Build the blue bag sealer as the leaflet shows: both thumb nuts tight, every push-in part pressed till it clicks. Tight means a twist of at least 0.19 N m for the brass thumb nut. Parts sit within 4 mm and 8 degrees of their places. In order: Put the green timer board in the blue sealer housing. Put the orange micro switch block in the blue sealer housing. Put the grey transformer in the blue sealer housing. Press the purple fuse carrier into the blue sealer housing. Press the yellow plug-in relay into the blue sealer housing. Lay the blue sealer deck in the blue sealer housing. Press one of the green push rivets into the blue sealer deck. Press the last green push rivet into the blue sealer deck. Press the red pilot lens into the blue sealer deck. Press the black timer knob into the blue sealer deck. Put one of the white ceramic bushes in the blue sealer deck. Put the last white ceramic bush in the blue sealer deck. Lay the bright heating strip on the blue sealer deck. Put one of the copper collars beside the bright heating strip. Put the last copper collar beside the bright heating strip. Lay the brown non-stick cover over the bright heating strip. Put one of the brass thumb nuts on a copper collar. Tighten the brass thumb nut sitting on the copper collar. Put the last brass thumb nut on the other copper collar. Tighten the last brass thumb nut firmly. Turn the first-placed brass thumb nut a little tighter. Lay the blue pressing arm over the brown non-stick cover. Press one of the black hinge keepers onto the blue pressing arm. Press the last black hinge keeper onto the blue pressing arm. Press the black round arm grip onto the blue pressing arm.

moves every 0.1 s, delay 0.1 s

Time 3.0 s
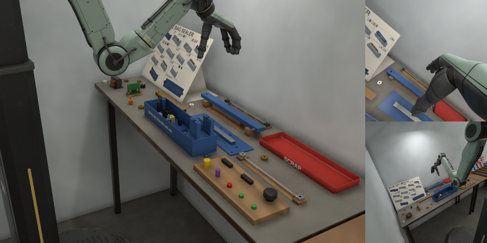C525 R532597603500600500582500557115t519487648i527625649m505626650r484626645e445590556

hold
R500497500
R500491500e500491500
R500482500e500482500
R500476500e501478500
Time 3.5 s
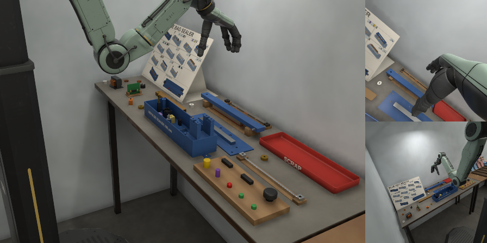C525 R532594603500600500582500557115t519487648i527625649m505626650r484626645e445588556

R500475500e502478501
R500477500e501479501
R500480500e500480500
R500481500e499480500
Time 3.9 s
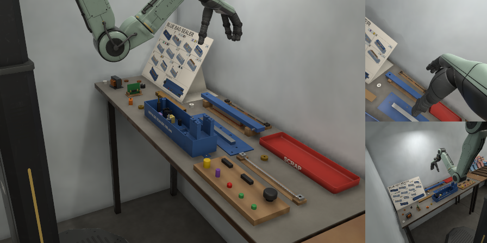C525 R532583603500600500582500557115t519487648i527625649m505626650r484626645e446579556

R500485500e497481499
R499493500e496488499
hold
R500500500
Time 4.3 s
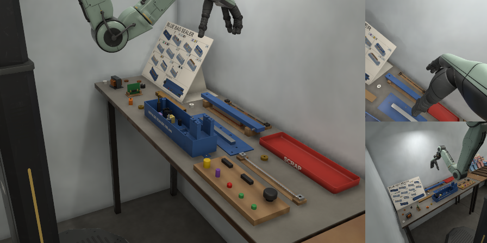C525 R531578603500600500582500557115t519487648i527625649m505626650r484626645e445571556

hold
hold
hold
Rr500499500
Ri501500500m501500500r500479501
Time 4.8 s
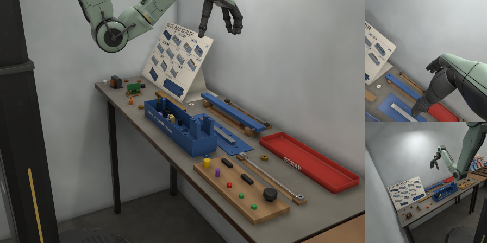C525 R532578603500600500582500557115t519487648i527625649m505626650r484626645e445571556

Ri503500500m502500500r500444487
Rm503500500r502426452
Rr503447440
Rr503478452
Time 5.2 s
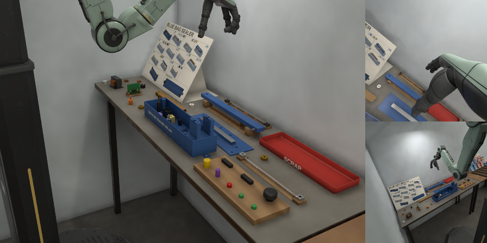C525 R532578603500600500582500557115t519487648i530625649m508626650r485557617e445571556

Rr501497480
Rr500499492
R499501501500499500500t500501500i500496501m500499500r500500495
R490508508500494500500t500505501i500493501m500495500
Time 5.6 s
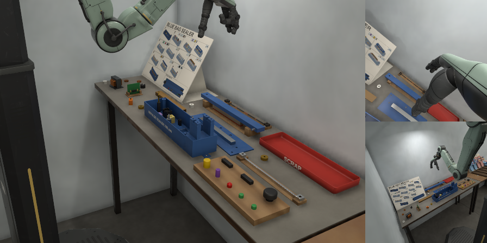C525 R531578603500600500582500557115t519487647i530625649m508626650r486548582e445571556

R480517517500489500500t500508501i500490501m500492500
R474521521500487500500t500510501i501490500m500490500
R473521522500486500500t500510500i501490499m500489500
R474521521500486500500t500510500i500490500m500489500
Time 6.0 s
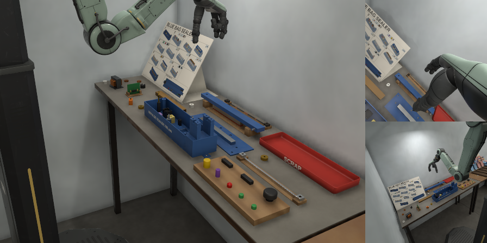C525 R523586611500600499572500570099t520497649i531612650m508616650r487548580e439573555

R475521521501486500500t500511500i500490500m500489500
R474522521501486501500t500511500i500489500m500489500
R474521520501486500500t500512500i500489500m500489500
R474521521501485500500t500511500i500489500m500489500
